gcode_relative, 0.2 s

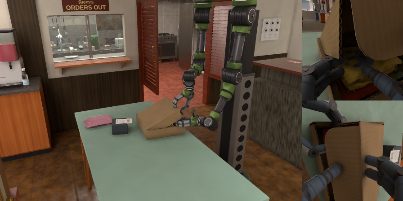R 440 76 174, 61 -4 -79, 79 -5 61, 37, tips 0 -27 143, 12 27 146, -12 27 145. L 465 119 87, 82 -55 -14, -56 -83 -1, 24, tips 0 21 145, 12 -20 147, -12 -20 147. Base. Camera 1193 1477 805, -34 -87 -34, -93 37 -2

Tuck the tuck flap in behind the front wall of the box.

T1 G91 G1 X-2.3 Y-13.1 Z0.4 A0.0 B0.5 C-0.5 S53.0
T1 M100 (thumb) 0.0 -7.8 1.6
T1 M100 (index) 0.0 6.8 0.8
T1 M100 (middle) 0.0 6.3 0.6
T2 G91 G1 X0.0 Y0.0 Z0.0 A0.0 B0.0 C0.0 S24.6
